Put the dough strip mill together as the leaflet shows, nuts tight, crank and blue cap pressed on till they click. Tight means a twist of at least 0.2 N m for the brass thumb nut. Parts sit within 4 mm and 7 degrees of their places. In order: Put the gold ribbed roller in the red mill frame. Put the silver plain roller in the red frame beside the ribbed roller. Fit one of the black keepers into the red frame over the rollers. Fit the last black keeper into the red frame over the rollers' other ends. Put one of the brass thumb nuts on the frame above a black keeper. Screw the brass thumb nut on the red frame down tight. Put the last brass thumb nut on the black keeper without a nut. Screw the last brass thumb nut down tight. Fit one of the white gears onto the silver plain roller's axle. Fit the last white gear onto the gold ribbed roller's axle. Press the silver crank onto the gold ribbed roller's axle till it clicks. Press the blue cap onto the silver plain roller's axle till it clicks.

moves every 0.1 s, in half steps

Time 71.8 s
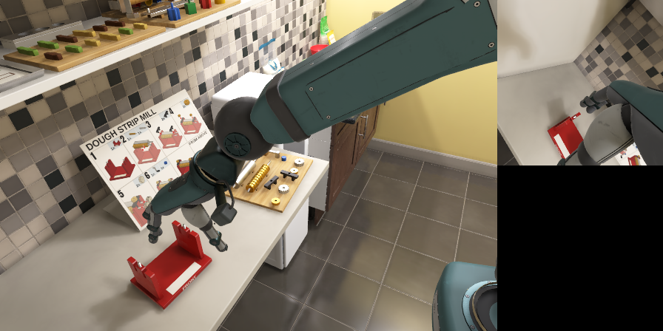C536 R467602340500600501403500525096t515488623i521606624m504606625e573512316

hold
B500500498
B500500493
B500500485
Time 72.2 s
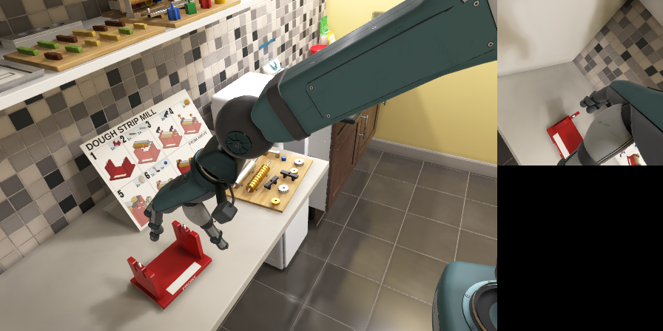C536 R468602342500600501404500526096t515488623i521606624m504606625e573512316

B500500477
B500500470
R501500503 B500500464
B500500458
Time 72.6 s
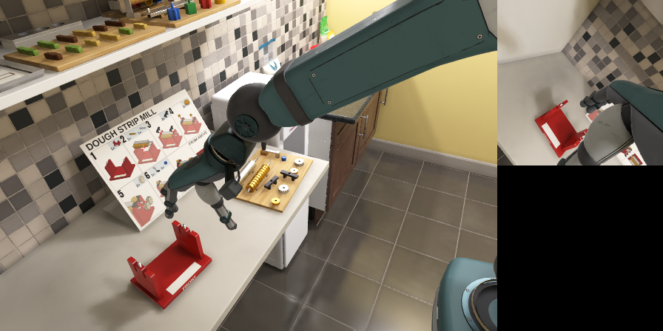C536 R471602353500600501406500534096t515488623i521606624m504606625e574512318

B500500452
B500500446
B500500440
B500500435
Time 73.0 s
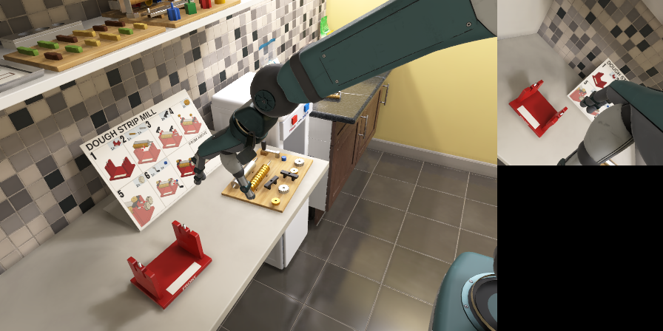C536 R480602373500600501413500549096t515488623i521606624m504606625e576512323

B500500431
B500500426
R501500503 B500500423
B500500421
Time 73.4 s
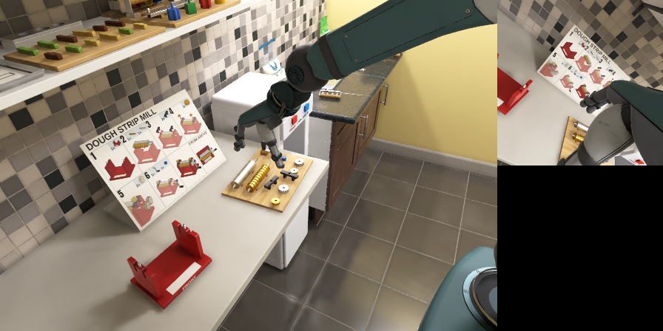C536 R500603402501600500428500569096t515488623i521606624m504606625e580512328

B500500419
B500500418
B500500416
B500500416
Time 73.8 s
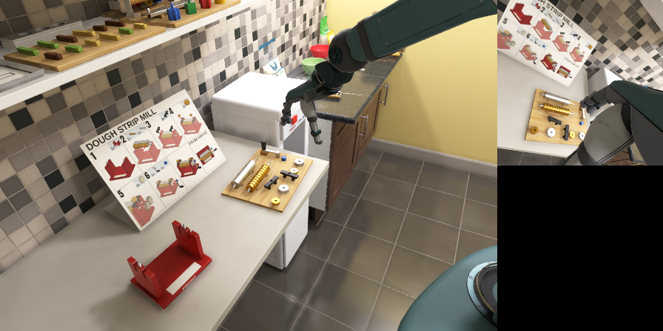C536 R526603424501600500447500585096t515488623i521606624m504606625e585512333

B500500417
B500500418
B500500419
B500500422
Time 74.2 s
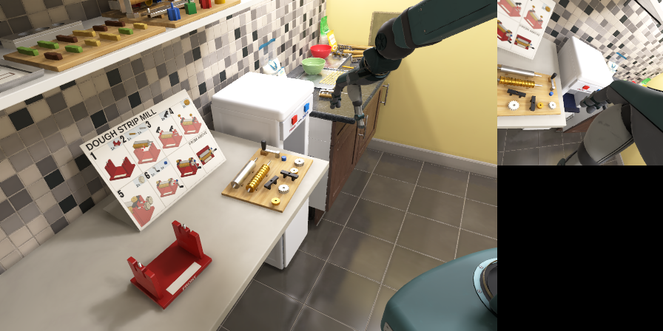C536 R557603439501600500470500595096t515488623i521606624m504606625e592512336

B500500426
B500500429
B500500433
B500500437
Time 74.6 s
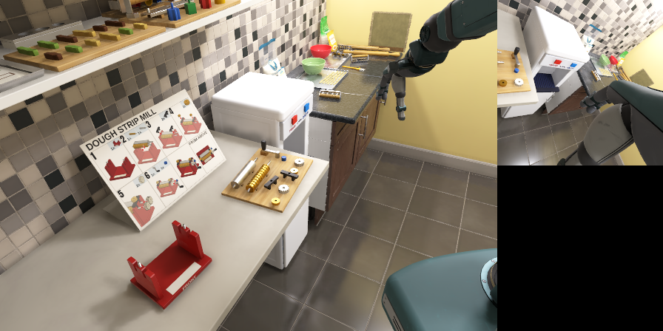C536 R586603445501600500491500600096t515488623i521606624m504606625e598512337

R500500500 B500500443
B500500449
B500500455
B500500461
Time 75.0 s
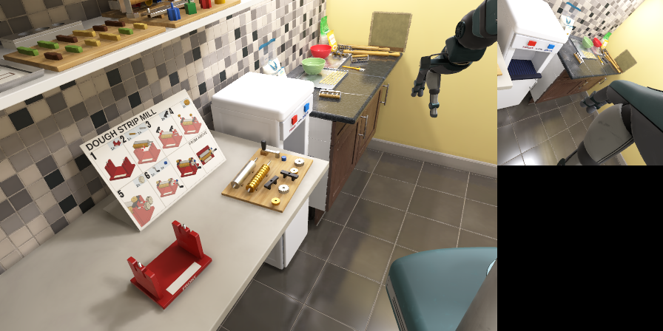C536 R607603446501600500506500600096t515488623i521606624m504606625e602512337

R500500500 B500500468
B500500475
B500500481
R498500499 B500500489
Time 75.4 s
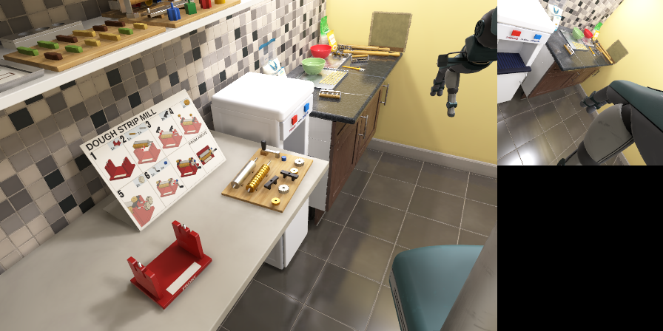C536 R616603445501600500513500599096t515488623i521606624m504606625e605512337

B501500496
B507500500
B517500500
B529500500
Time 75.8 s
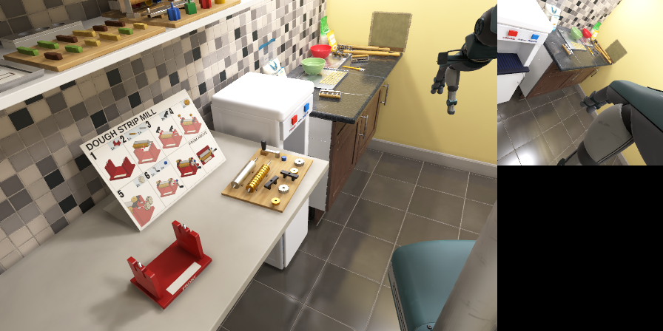C536 R617602450501600500513500599096t515488623i521606624m504606625e605512340

B539500500
B548500501
B556500500
B561500500
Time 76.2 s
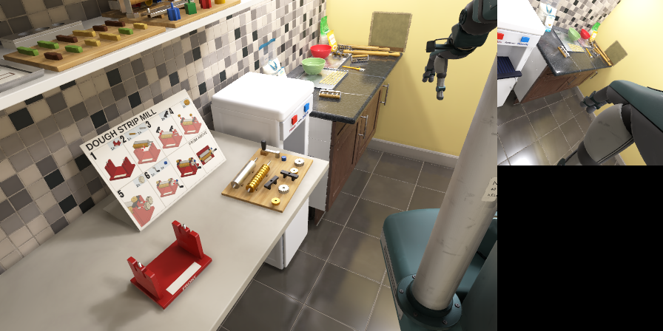C536 R620602472501600500513500599096t515488623i521606624m504606625e608512360

B564500500
B565500500
B564500500
B562500500
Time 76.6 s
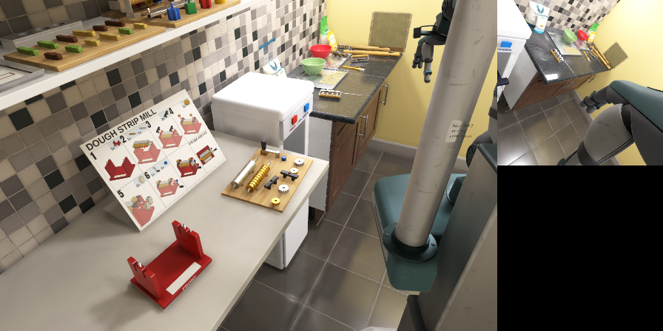C536 R623603497501600500513500599096t515488623i521606624m504606625e612512388

B557500500
B550500500
B540500500
B530500500
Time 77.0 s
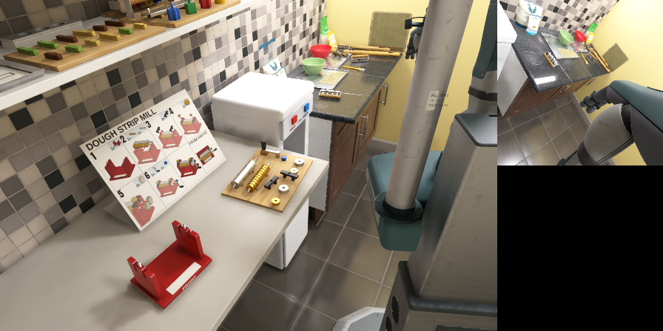C536 R626603521501600500513500599096t515488623i521606624m504606625e614512410

B520500500
hold
B501500504
B499500513
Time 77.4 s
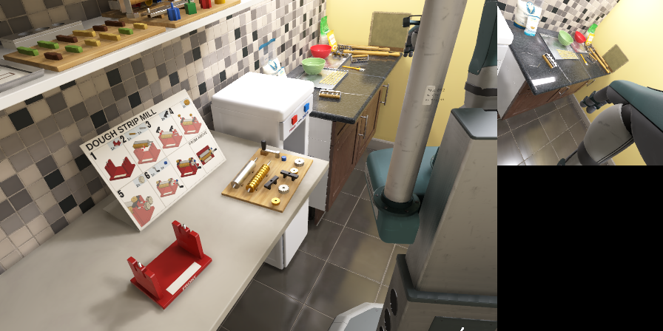C536 R626603524501600500513500599096t515488623i521606624m504606625e615512416

B500500524
R498500504 B500500534
B500500543
B500500551
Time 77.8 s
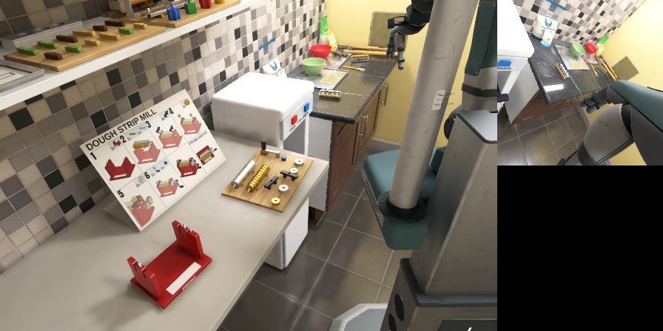C536 R610602524500600500501500600096t515488623i521606624m504606625e612512416

R499500497 B500500559
B500500565
B500500571
R498500499 B500500575
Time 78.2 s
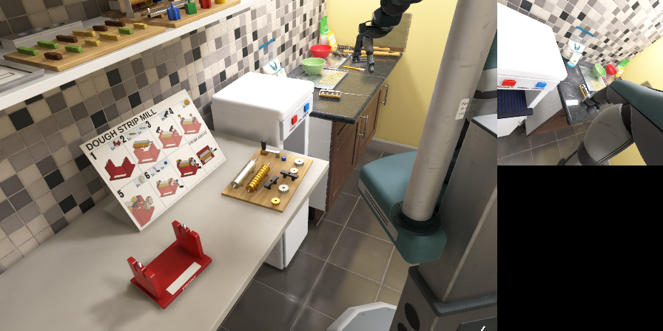C536 R586602522500600500484500599096t515488623i521606624m504606625e607512415

B500500578
B500500580
B500500580
B500500579
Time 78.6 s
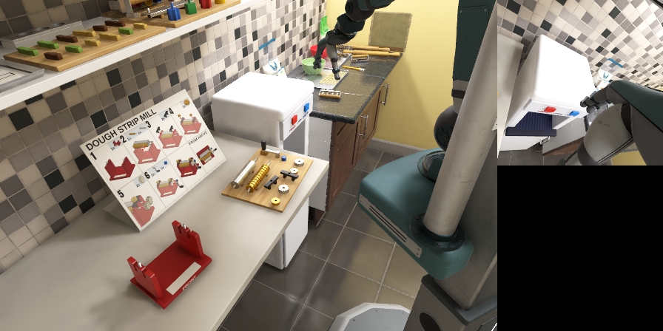C536 R550603510500600500458500591096t515488623i521606624m504606625e600512413

B500500577
B500500573
B500500568
B500500563
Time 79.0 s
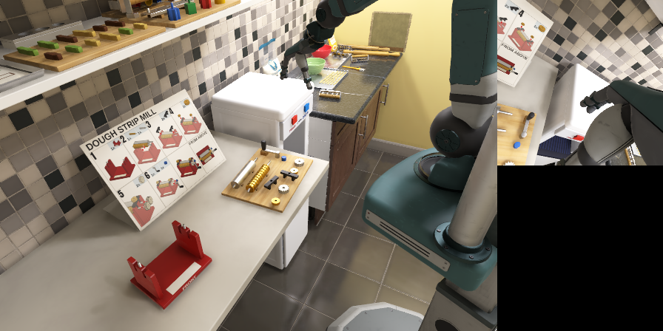C536 R525603494500600500439500579096t515488623i521606624m504606625e594512410

B500500556
R500500500 B500500547
B500500538
R501500503 B500500529
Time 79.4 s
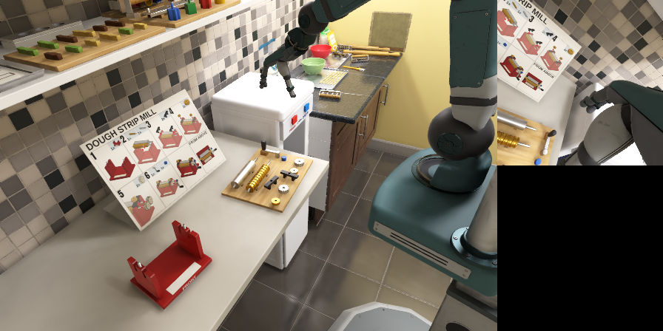C536 R511603481500600500429500570096t515488623i521606624m504606625e591512407

B500500519
B500500509
R502500501
hold
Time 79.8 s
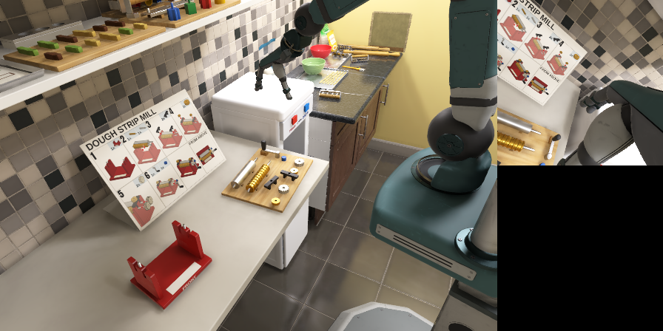C536 R509603479501600500427500569096t515488623i521606624m504606625e590512407

hold
hold
R493528497500498500500t500508501i500493501m500492500
R486558492501494498500t500512501i500488501m500488500
R476588489503488497500t500513501i500486501m500488500
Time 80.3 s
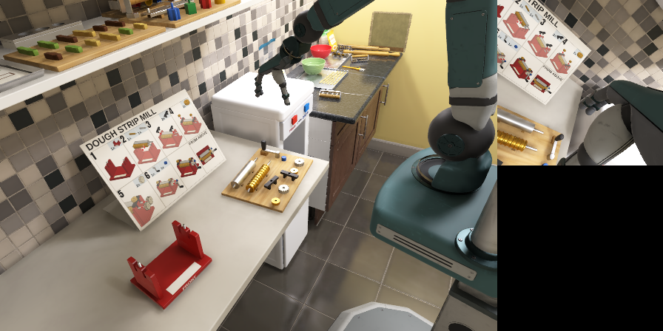C536 R508609478501600501426500567089t515495624i521598626m504599625e588513409

R470608484505486498500t500512500i500489500m500488500
R469620481505484498500t500512500i500489500m500488500
R469620481505484498500t500512500i500489500m500488500
R468620483503484497500t500512500i500489500m500488500
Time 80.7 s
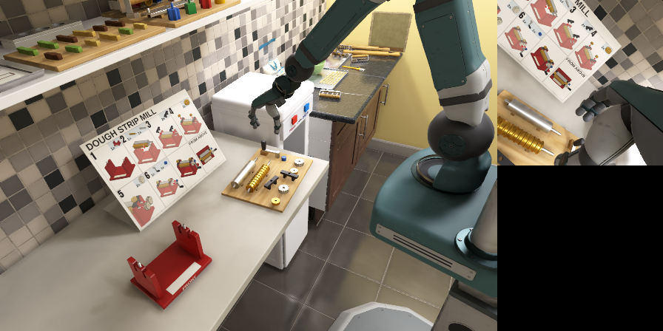C536 R502634475503600505419500558059t515510624i521583626m504584625e574519419

R469620481503484497500t500511500i500490500m500489500
R469620481505484498500t500508499i500495499m500497499
R471616482505486498500t500501500i500496500m500496500
R479592488503490499500t500504499i500495499
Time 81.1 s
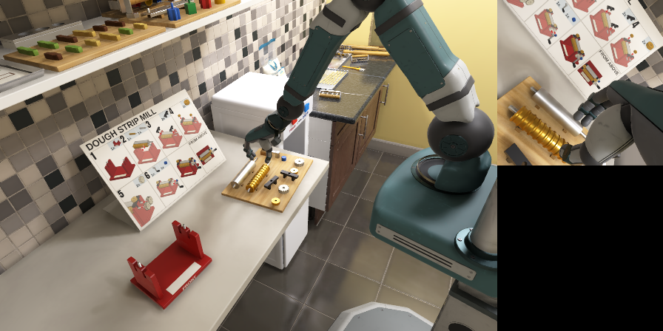C536 R496657472505600508413501550040t515520624i521574625m504576625e556531430

R488566492502494501500t501516497i500487498m500492499
R495534496t500504500i500497500m500499500
Rt500496501i500504501
hold
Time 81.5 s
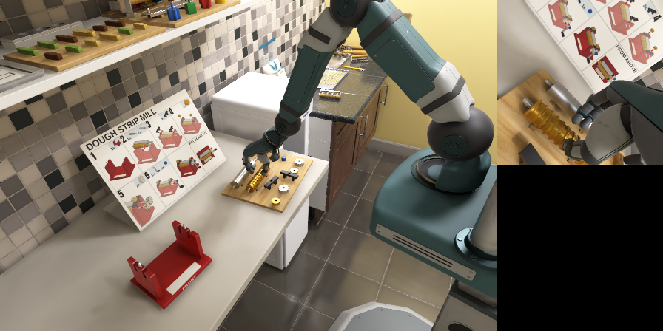C536 R494669471505599509411500546026t516528623i521567625m504571625e550537433

hold
R494522499
R488542501
R492544503
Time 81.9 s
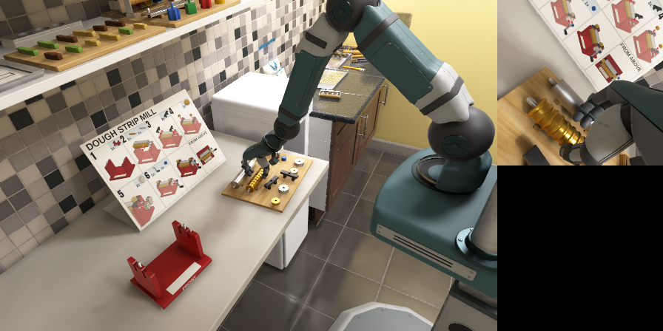C536 R492673471504599510411499546036t515520624i521572625m504569624e548540434

R498540499
R497538501m500507503
Rm500510503
Ri500501500m500511504
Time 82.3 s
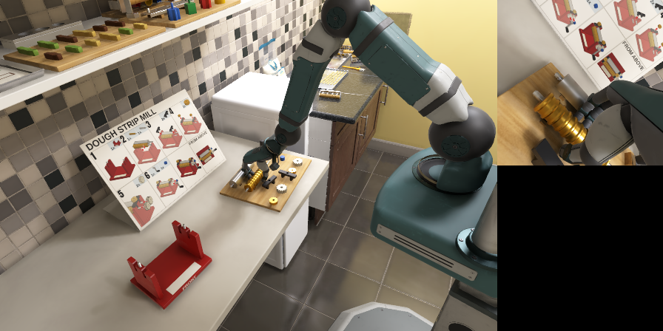C536 R492676471502599511411497546034t515520624i521572625m504566623e546543436

R498518499m500512504
R496514500m500513503
R496500500m500513503
R496484500m500514503
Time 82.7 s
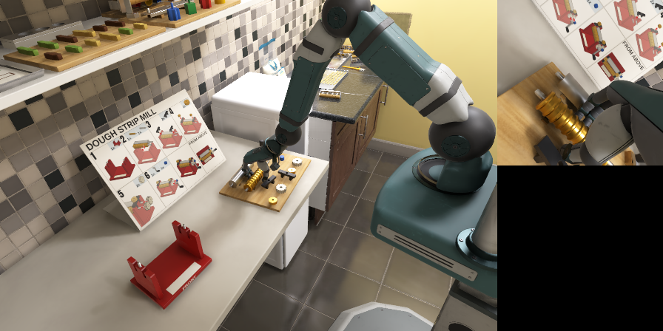C536 R492675471503599511411498546037t515521624i521573625m504572626e546543436

R495472502496500494500
R495466502496500494500i500499500
R491474505494500493500m500500499
R490486507494500493500m500494498
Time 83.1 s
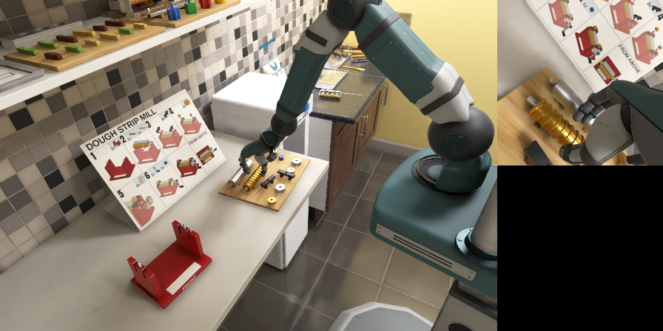C536 R491670472507599508411502546041t515521624i521573626m504581627e549539434

R493492506m500492498
R498496504499500497500
hold
hold
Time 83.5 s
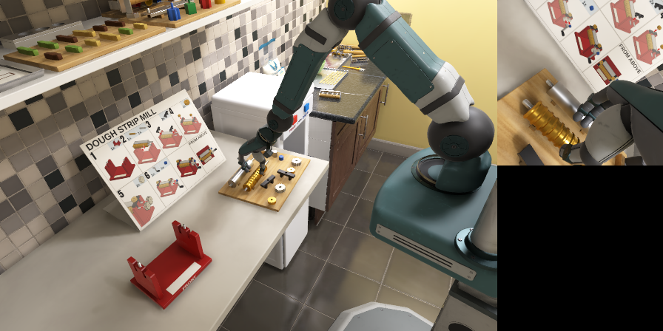C536 R491669472509599506411505546038t515521624i521573626m504574625e549538433

R498524499
R496544498499502502500
R498544499
R501544498
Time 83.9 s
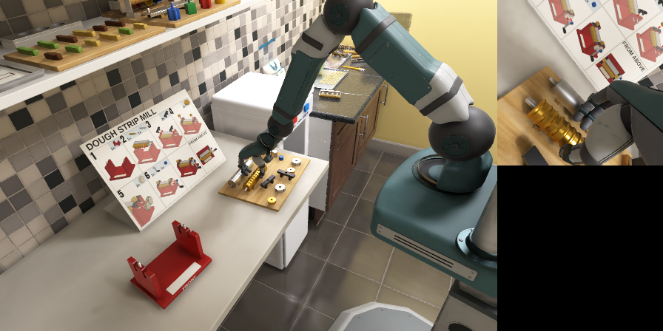C536 R490673472507600507412503547035t515520624i521573626m504567623e547542435

R498540499m500507503
R498524499m500510504
Ri500501500m500511504
Rm500513504
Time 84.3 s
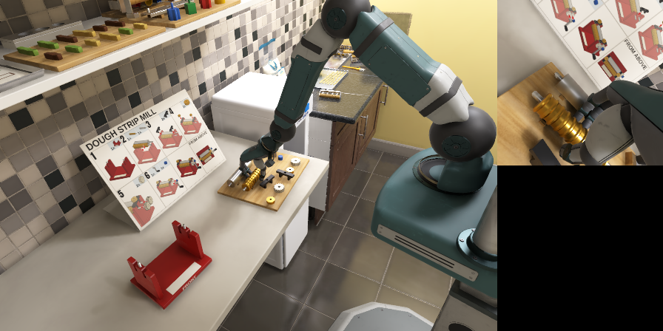C536 R490675472505600508412501547034t515521624i521572625m504566624e546543436

R498524499m500513504
R496528498m500514504
R496534498m501515503
R494536499m501516503
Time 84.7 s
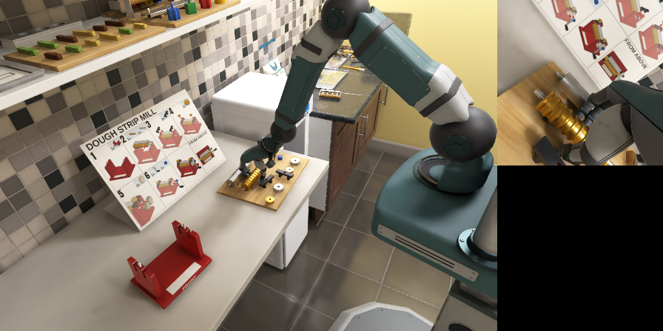C536 R491676472505600509412500547036t515521624i521573625m504570626e545544436

R495536498m501514502
R496536498m501515502
R496536498
R496536498m501516501
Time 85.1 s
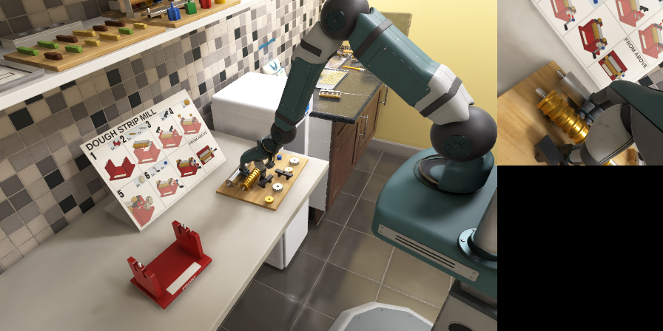C536 R490676472504600508412500548036t514521624i521573625m504570626e545545436

hold
R496536498t501505500i501496501m500507501
Rm500502500
Rm500501500
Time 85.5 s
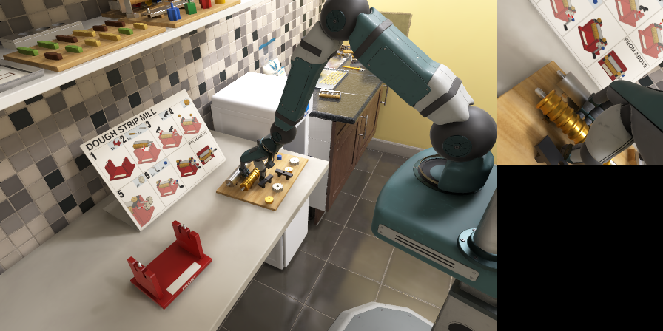C536 R490676472504600508412500548034t514521624i520572625m504568625e545545436

Rt501506500i501496500
Ri501496500
Rt501506500
Rt501506500
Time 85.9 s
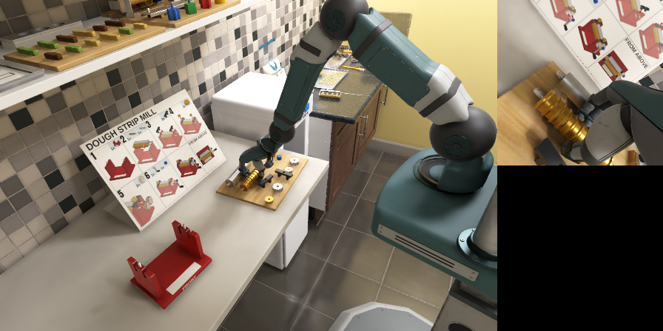C536 R490676472505600508412500548029t514524625i520570625m504565624e545545436

R503536497t501502500
hold
Rt501504499i501501500m500503501
Rt501513497i501495499m500500501
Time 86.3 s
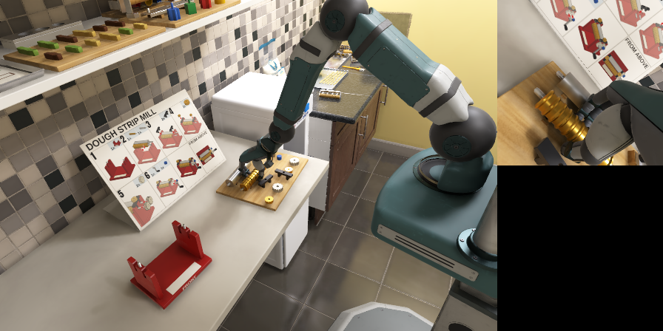C536 R490676473505600508412501548029t515524625i520570625m504565624e545545436

Rt502523494i500488498m500497500
R502532496t503529490i500483496m500495498
R504516495t503527491
R501494494495498491500m501494497
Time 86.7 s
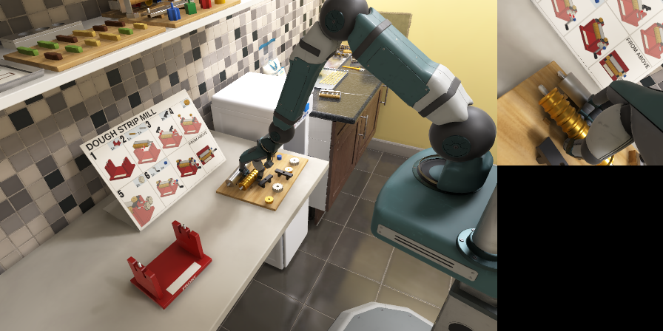C536 R490677472506600507412502547022t515530623i520567624m503566625e545544436

R488468477491498491500
R472446454488498492500
R456438427483498490500
R443446408479498488500
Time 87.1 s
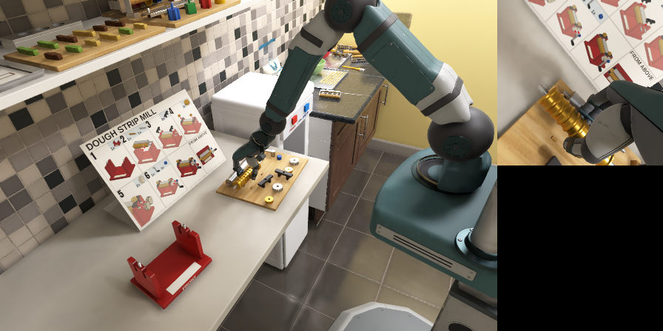C536 R486669465511599500412509546022t515530624i520567624m504567625e547538429

R436454399479500488500
R434456393480500486500
R436454394482500485500
R436454394483502484500
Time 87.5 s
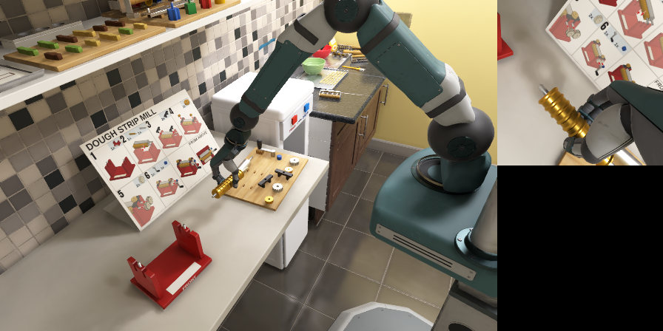C536 R472658440522596484414527542022t515531624i520567624m504567625e544536418

R434456393486502483500
R434458393488502483500
R434460393489504482500
R435464391489506480500
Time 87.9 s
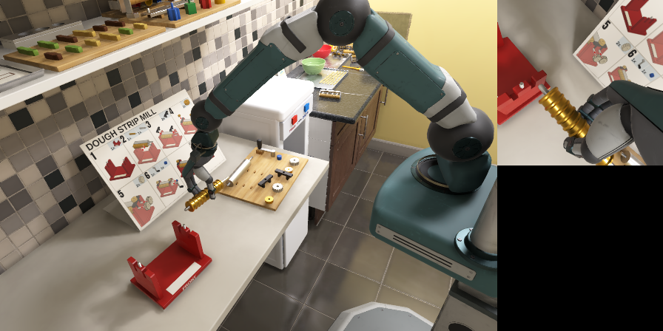C536 R460649420533591475418541541022t515531623i520568624m504567625e538540409

R433472391492506479500
R431480390494506480500
R433494397496506480500
R436506405498506481500t502519493i500485496m500490497
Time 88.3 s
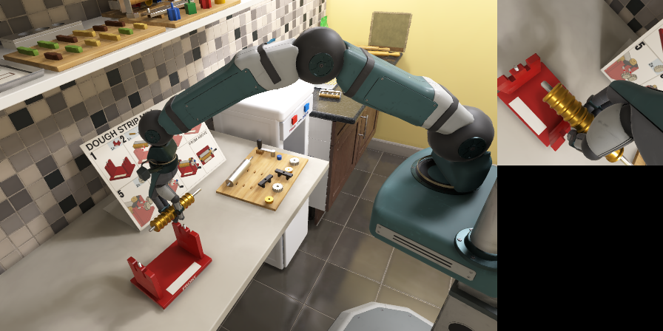C536 R444644393547582469429557542001t516545619i520561623m504561623e526555399

R451522425499506487500t501506499i500489497m500496500
R465532451500504491500t500504500i500490497m500496500
R482522477t500505499i500491497m500496499
R494506493500502500500t501508497i500490497m500494498
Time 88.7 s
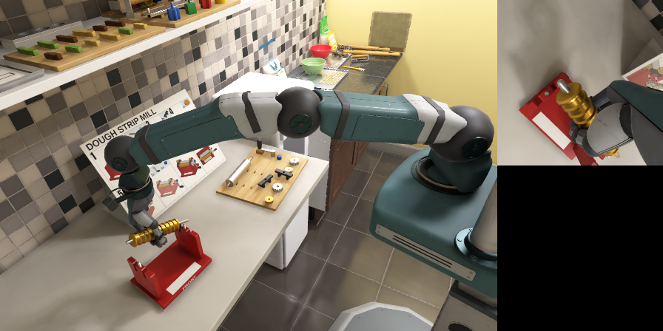C536 R436650381554578467436563544000t516546620i521556622m504558623e517577393

Rt501509497i499490497
R499496502
Rt501509497i499489496m500496499
Rt501510496m500495499
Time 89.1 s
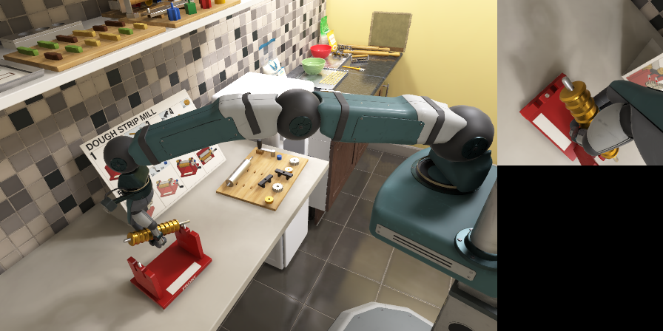C536 R436649381553578467436563544000t516547620i520556623m504555622e517577393

hold
R502490501t501511496i499489495
R505480498500498500500m500495498
R515482491500492500500i499488495
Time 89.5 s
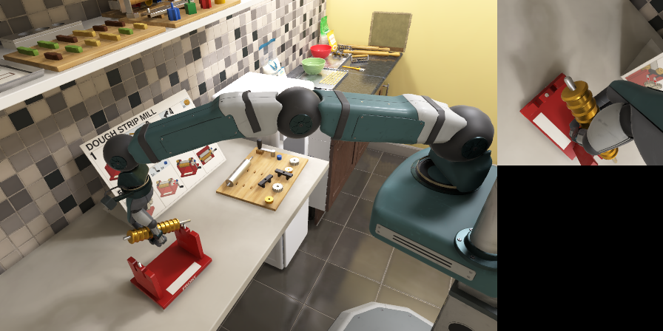C536 R436648381553578467436563544000t515546621i520555623m504555623e518576393

R527490484500488500500m501494497
R531500481501488498500
R527506484501488498500
R516514490500492500500
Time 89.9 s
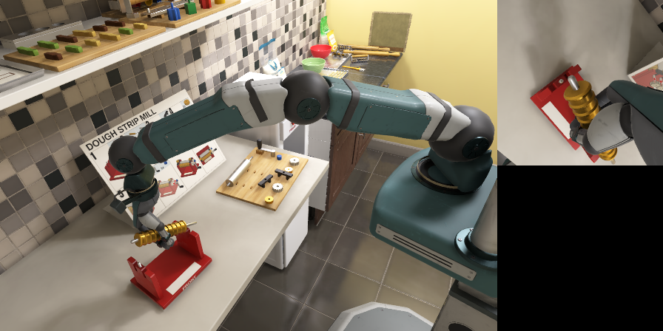C536 R443648378557577472433563538000t515546621i520555623m505554622e520567391

R506522496
R502524501
R499522502
R500520500
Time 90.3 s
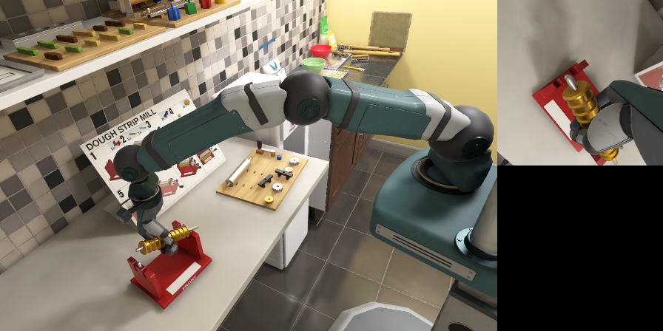C536 R443653377557577473432563537000t515546621i520555623m505553622e520568391

R500518500
R500512500
Rt502511496
hold
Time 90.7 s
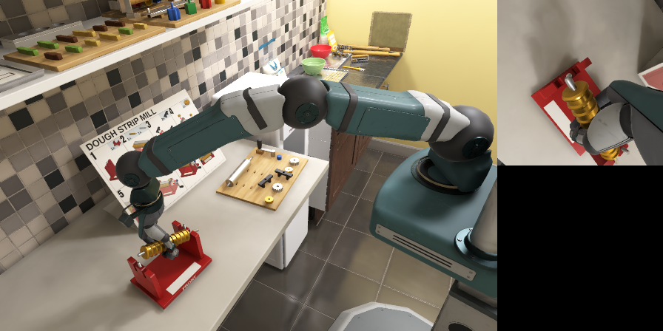C536 R443656377557577473432563537000t515546621i520555623m505553622e519570391

Ri500487495m500495498
Rm500494497
hold
Rt502512495
R503496499i500487494
hold
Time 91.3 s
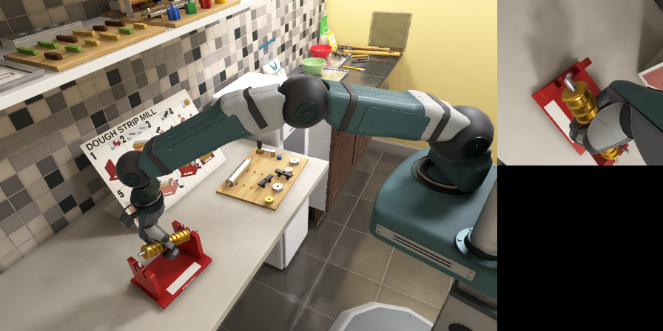C536 R443655377557577473432563537000t515546622i521555623m505553622e519570391

hold
hold
R499506502t501507497i499492497m500496498
R499510502500502500500t500501500i500499500m500499500
R499512502t500499500i500501500m500501500
